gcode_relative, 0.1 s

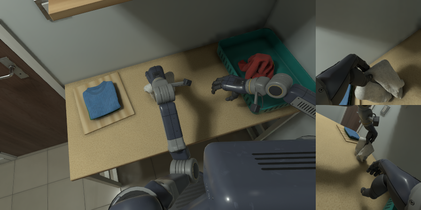R 446 -201 932, 18 18 -97, 69 68 26, 51, tips 15 14 124, 21 80 125, 4 80 125, -13 81 121, -28 82 110. L 605 40 946, 34 0 -94, -94 0 -34, 2, tips 15 -41 123, 20 -58 126, 3 -57 126, -12 -50 122, -28 -52 109. Base. Camera 86 115 1687, 46 -4 -88, -26 -96 -9

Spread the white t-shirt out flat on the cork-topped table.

T1 G91 G1 X0.0 Y0.0 Z0.0 A0.0 B0.0 C0.0 S51.8
T2 G91 G1 X-7.7 Y0.2 Z-7.3 A0.4 B-1.4 C0.0 S0.0
